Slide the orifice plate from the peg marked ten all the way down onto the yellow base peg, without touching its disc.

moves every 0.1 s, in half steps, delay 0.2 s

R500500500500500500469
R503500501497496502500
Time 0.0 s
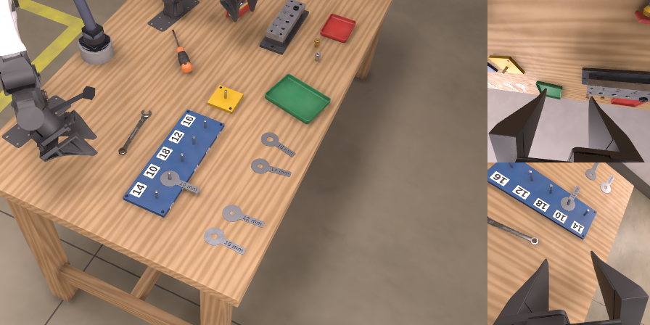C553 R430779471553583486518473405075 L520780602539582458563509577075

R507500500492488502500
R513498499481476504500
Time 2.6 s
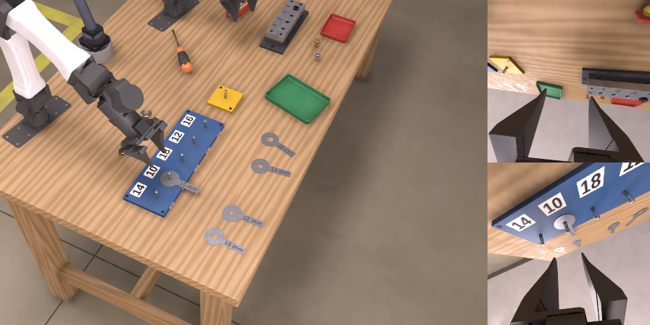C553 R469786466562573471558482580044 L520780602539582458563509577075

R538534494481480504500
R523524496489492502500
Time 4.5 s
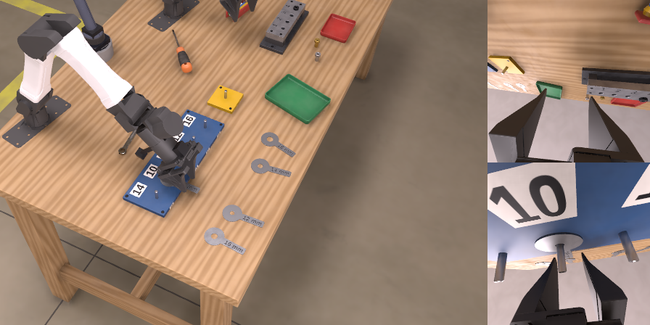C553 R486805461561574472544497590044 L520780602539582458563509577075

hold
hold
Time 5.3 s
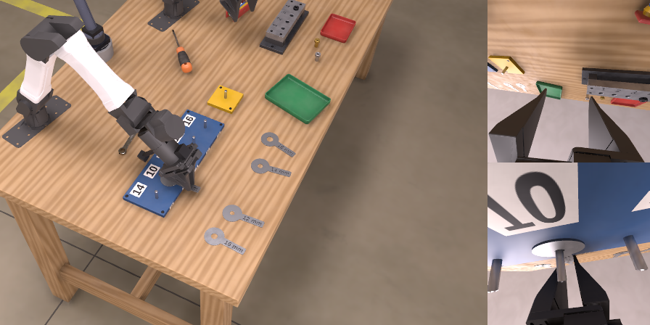C553 R487806460562574472544497590017 L520780602539582458563509577075

R502492499
R502480499
R501466497
R503450498
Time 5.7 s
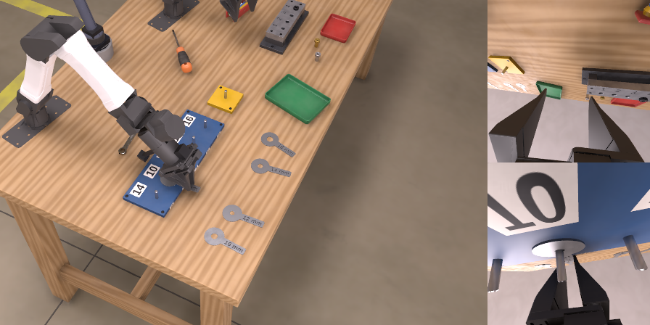C553 R487806461561574472544497590017 L520780602539582458563509577075

R503440498
R504436502
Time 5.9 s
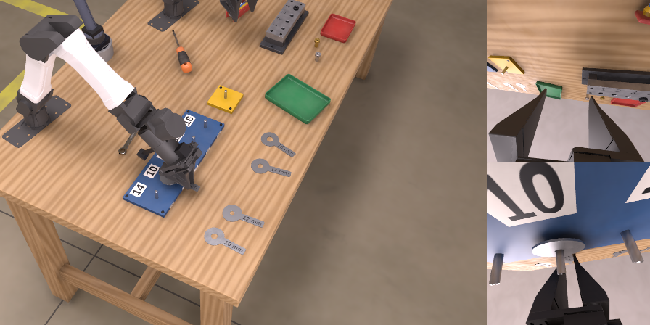C553 R487804460561574472544497589017 L520780602539582458563509577075

R509436511498500497500
R517440529
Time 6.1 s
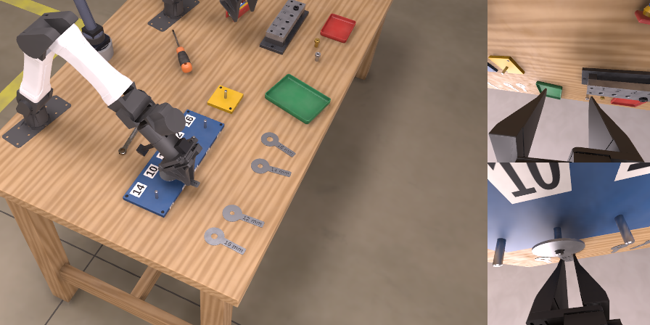C553 R487799461561574473544497590017 L520780602539582458563509577075

R532458562498498497500
R545474587498496497500
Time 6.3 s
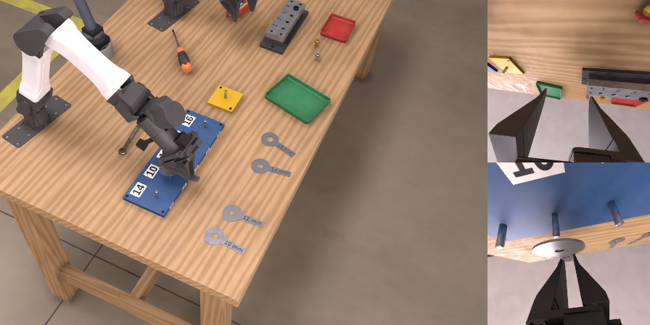C553 R488794462561574472544497590017 L520780602539582458563509577075

R549486599
R552486600496498498500
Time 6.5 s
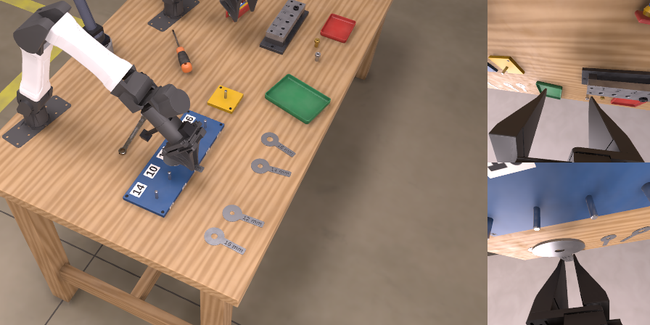C553 R491792468561574473544497590017 L520780602539582458563509577075

R551492602496498498500
R550498605497498499500
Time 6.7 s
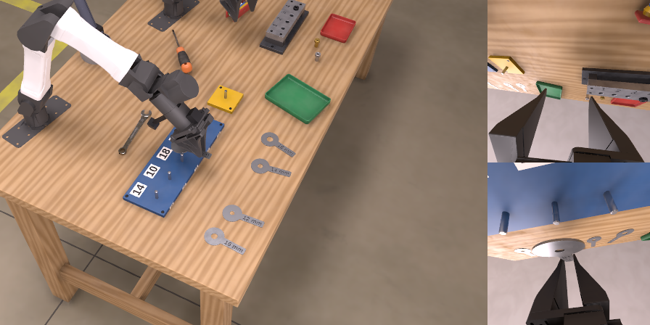C553 R495791478562574473542497591017 L520780602539582458563509577075

R549500606497498499500
R550502605497498499500
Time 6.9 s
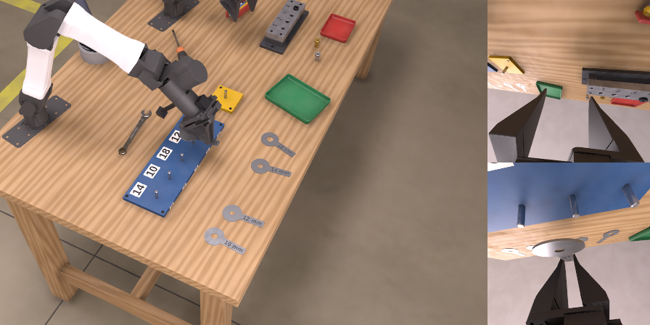C553 R500790488563573473541498591017 L520780602539582458563509577075

R550504605
R550506605499498498500
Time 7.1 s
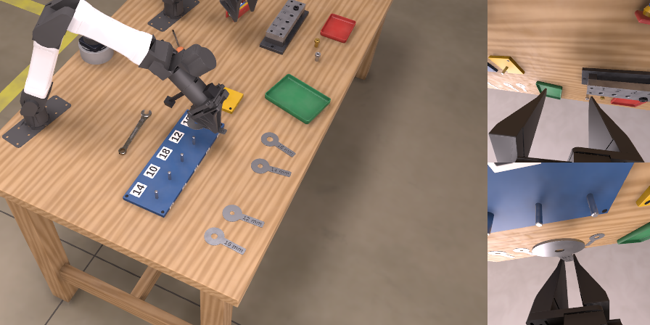C553 R504790498563573473541499591017 L520780602539582458563509577075

R548506602499498498500
R545508596
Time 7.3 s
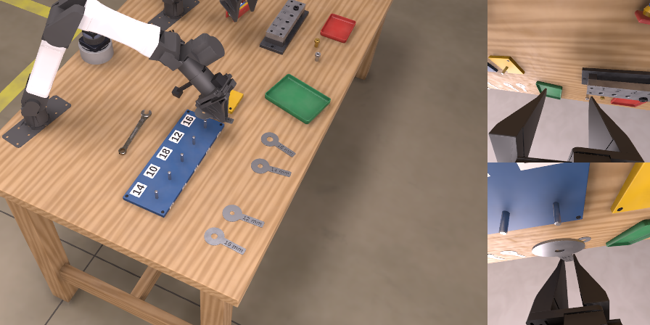C553 R508791507563573473540499592017 L520780602539582458563509577075

R537506578
R527506558
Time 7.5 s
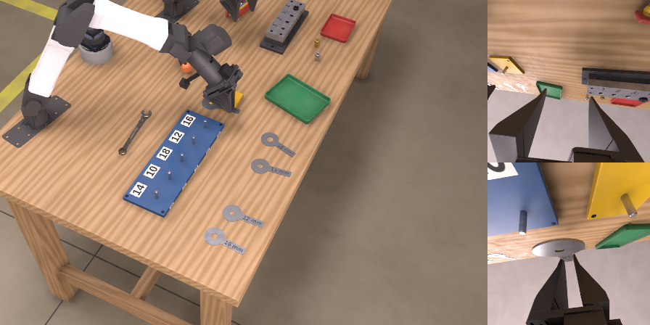C553 R513792517564572473539499592017 L520780602539582458563509577075

R519504540497498499500
R515502529
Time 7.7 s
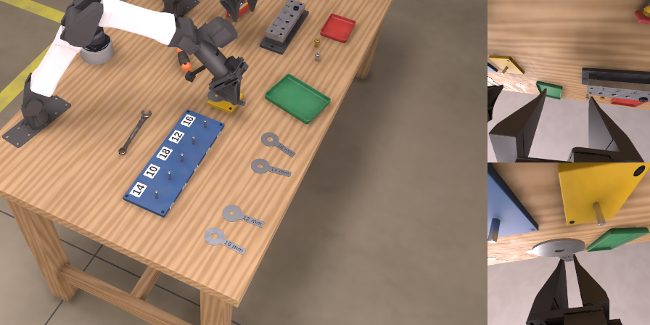C553 R516793524564572473539499592017 L520780602539582458563509577075

hold
hold
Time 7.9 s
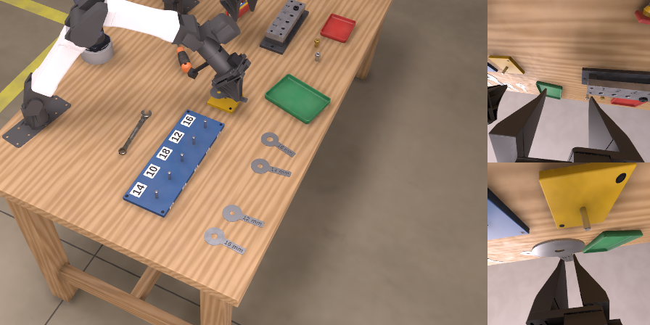C553 R517793527564572473538500592017 L520780602539582458563509577075

hold
R506498506502502499500
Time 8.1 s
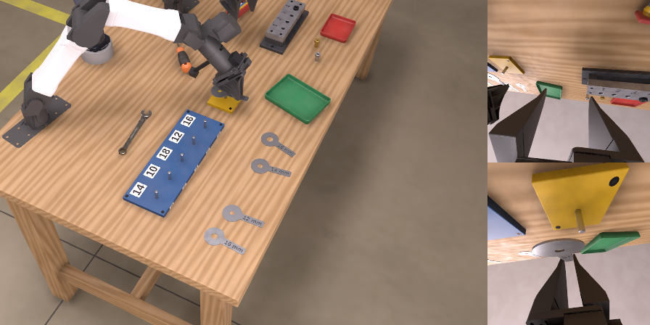C553 R518793528564572473538500592017 L520780602539582458563509577075

R509498511
R514498515501502497500
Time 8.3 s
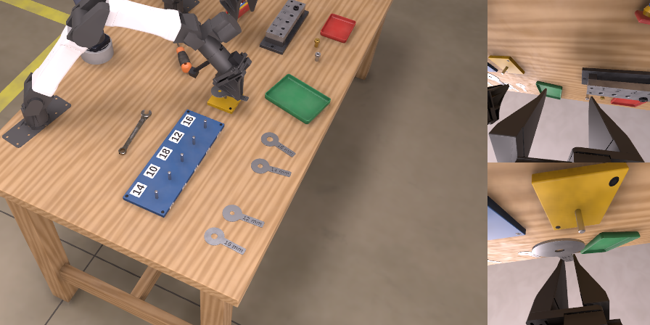C553 R518793528564572473538500592017 L520780602539582458563509577075

R517500518
R519500521
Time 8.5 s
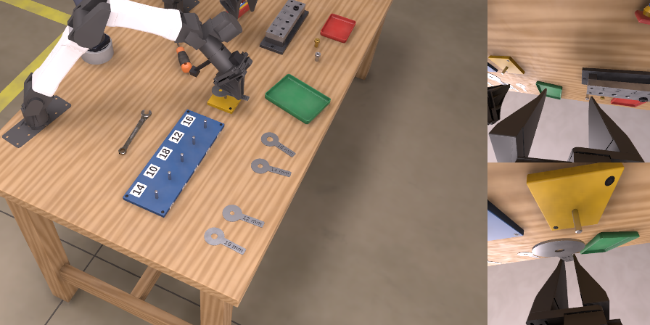C553 R518794529563573473539500592017 L520780602539582458563509577075

R517502520501502497500
R514506515
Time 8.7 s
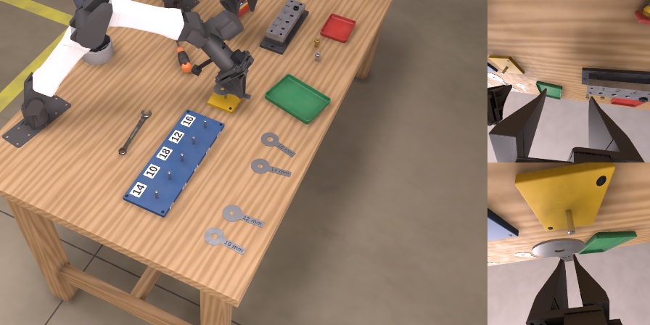C553 R520794531564572473539500592017 L520780602539582458563509577075

R511510510
R508510505500500500500
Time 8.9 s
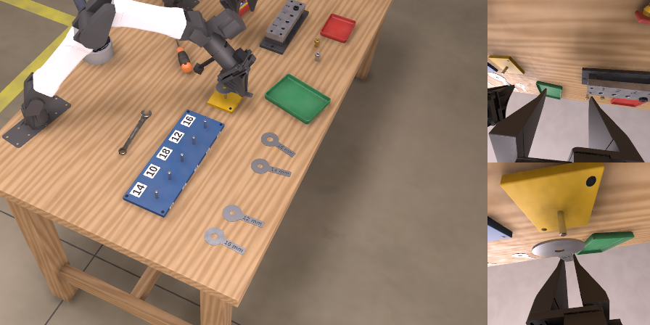C553 R521794533564572473539499592017 L520780602539582458563509577075

R504508502
hold
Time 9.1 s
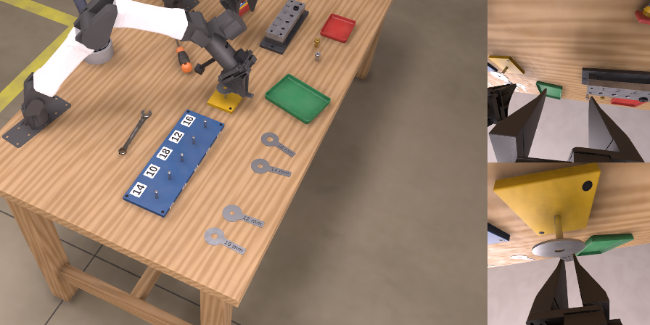C553 R521796533564572473539499592017 L520780602539582458563509577075

hold
hold
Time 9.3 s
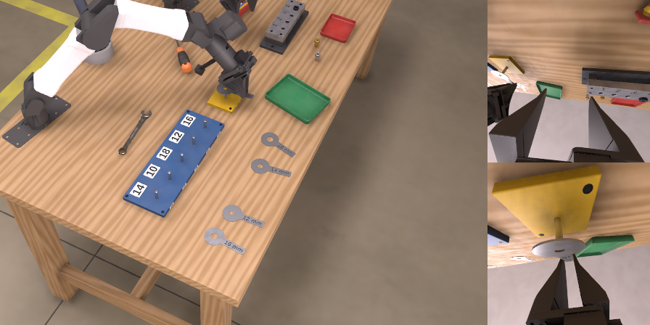C553 R522796533564572473539499592017 L520780602539582458563509577075

R504506500
R504508500
R505512504498500501500
R505514504
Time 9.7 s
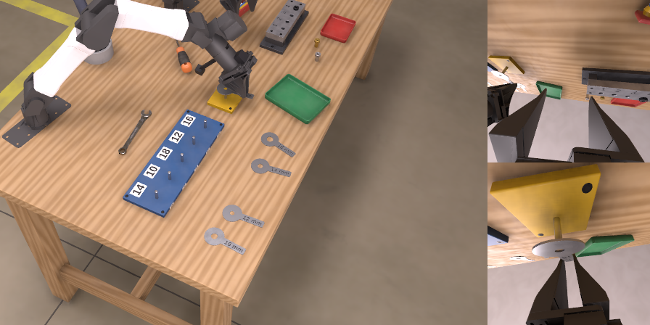C553 R522796533564572473540499592017 L520780602539582458563509577075

R504514500
R504512500500500500500
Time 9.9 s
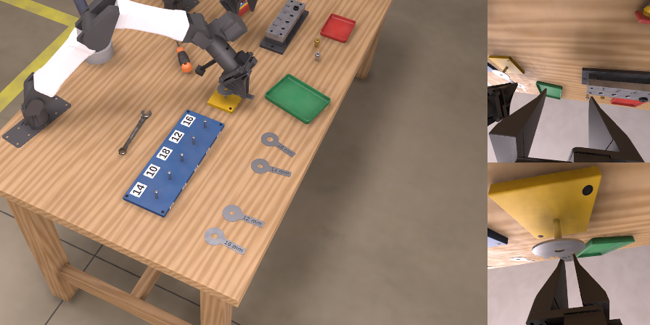C553 R522797533563573473539500592017 L520780602539582458563509577075

R505510501500500500500
R504510507
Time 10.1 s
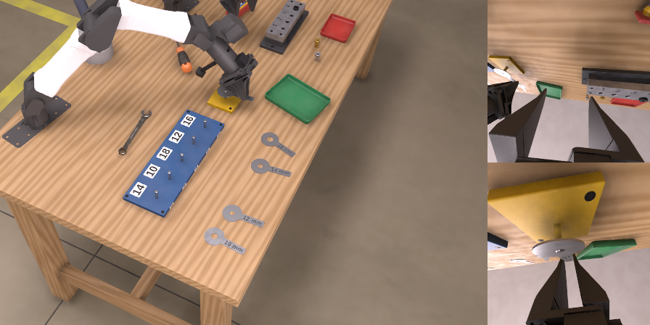C553 R522799533563573473540500592017 L520780602539582458563509577075

R504506502500500500500
R505500501
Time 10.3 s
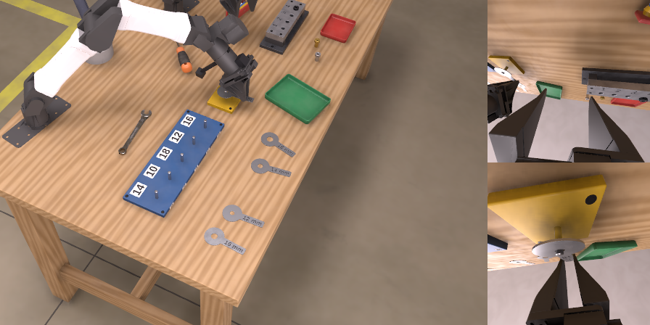C553 R522800533562573473539501592017 L520780602539582458563509577075

hold
hold
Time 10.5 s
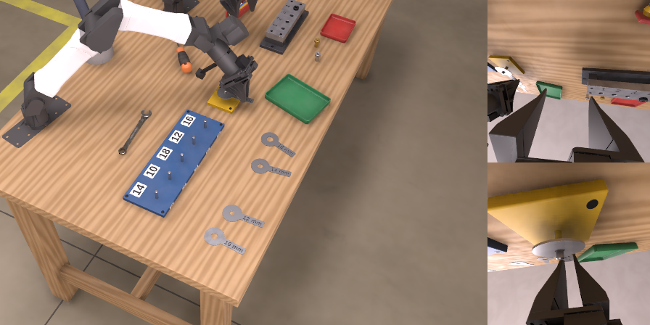C553 R522801534562574473539501592017 L520780602539582458563509577075

R502502503
R502506503501500497500
R502514503
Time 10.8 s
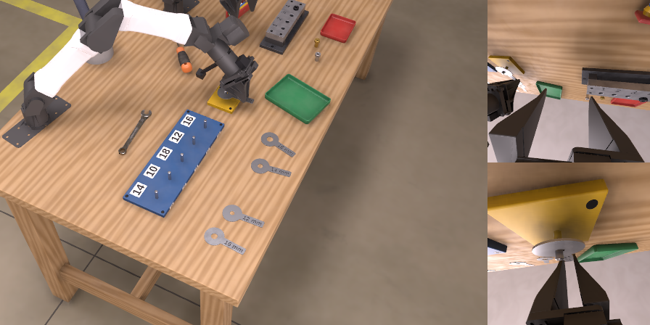C553 R522801533562574473540501592017 L520780602539582458563509577075

R503520501
R501520502502500496500
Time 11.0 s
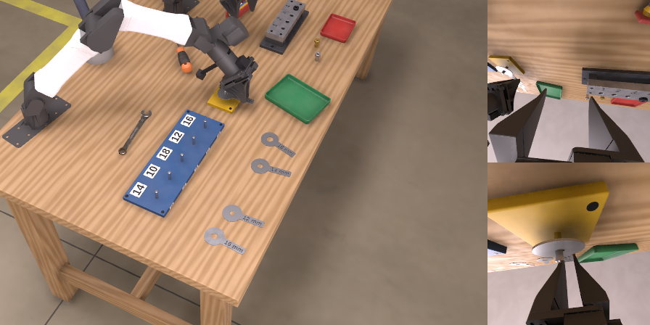C553 R522802534562573473539501592017 L520780602539582458563509577075

R501520506
R499518505
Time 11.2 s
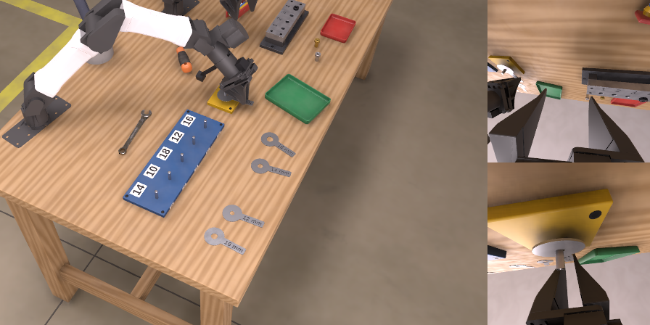C553 R522803533562573473540501592017 L520780602539582458563509577075

R500510504
hold
